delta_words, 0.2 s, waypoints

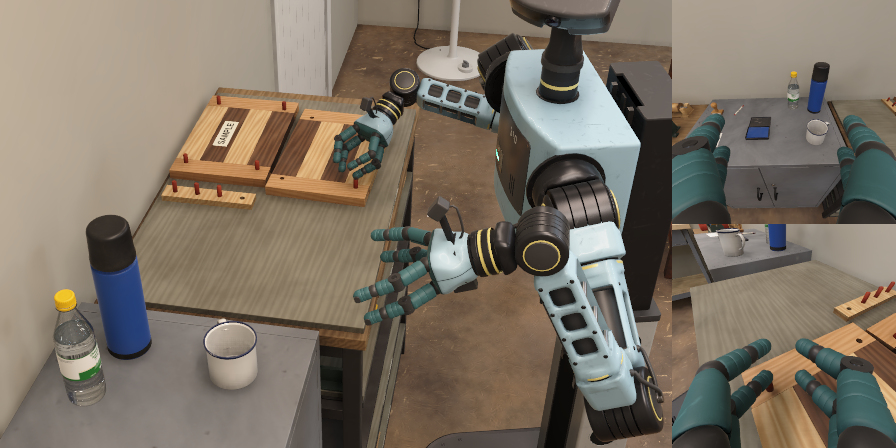R 14 1134 1709, -57 48 -67, -76 0 65, 23, tips 19 -20 131, 19 19 131, -19 19 131, -19 -20 131. L 46 815 968, -91 38 17, 19 4 98, 112, tips 19 66 131, 19 -66 131, -19 -66 131, -19 66 131. Base. Camera 1222, -1 60 80, 100 1 0

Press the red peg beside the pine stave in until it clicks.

R down 15 tipaway 0 close 1t500500500i500500500m500501500r500500500 L right 1 near 1 B500500500
